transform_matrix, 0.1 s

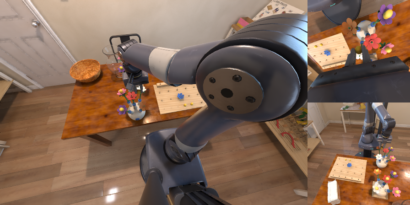R 349 181 299, 0 -1 -100, -5 100 -1, 20. Base. Head -8 60. Camera 7 145 745, 50 -7 -86, -13 -99 0
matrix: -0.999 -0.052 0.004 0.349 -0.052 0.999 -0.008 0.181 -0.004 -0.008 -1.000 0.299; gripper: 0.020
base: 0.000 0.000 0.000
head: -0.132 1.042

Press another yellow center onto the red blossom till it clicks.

matrix: -0.999 -0.052 0.000 0.348 -0.052 0.999 -0.002 0.217 0.000 -0.002 -1.000 0.317; gripper: 0.000
